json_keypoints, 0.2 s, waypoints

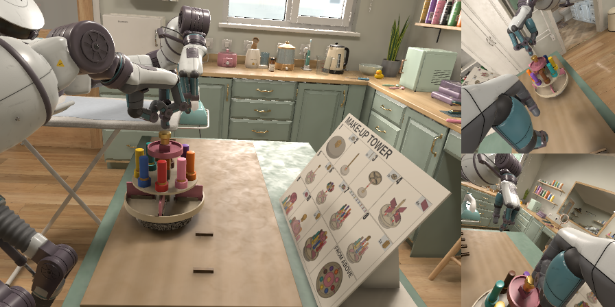R 611 -44 1090, 11 33 -94, 55 76 33, 0, tips 30 54 100, 26 60 154, 9 55 94. L 567 227 1060, 0 1 -100, -39 92 1, 19, tips 21 -30 153, 22 -85 155, 9 -55 93. Camera 907 -739 1343, -19 90 -39, 97 23 7
{"right": {"points": [597.7, -83.3, 1202.2, 605.8, -51.6, 1086.3, 616.8, -36.3, 1093.0], "thumb": [29.8, 54.2, 99.9], "index": [25.8, 59.8, 153.7], "middle": [8.8, 54.6, 93.5]}, "left": {"points": [567.3, 226.1, 1179.8, 559.2, 244.9, 1059.9, 574.7, 208.8, 1059.6], "thumb": [20.9, -30.4, 152.9], "index": [22.4, -85.4, 154.9], "middle": [8.9, -54.8, 92.8]}}

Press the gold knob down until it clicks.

{"right": {"points": [597.7, -83.2, 1200.3, 605.8, -51.6, 1084.3, 616.8, -36.3, 1091.0], "thumb": [29.8, 54.6, 99.6], "index": [25.9, 59.3, 153.9], "middle": [8.9, 54.6, 93.4]}, "left": {"points": [567.4, 225.9, 1179.8, 559.2, 244.8, 1059.9, 574.7, 208.5, 1059.6], "thumb": [21.1, -30.8, 152.9], "index": [22.0, -85.5, 154.9], "middle": [8.8, -54.9, 93.0]}}
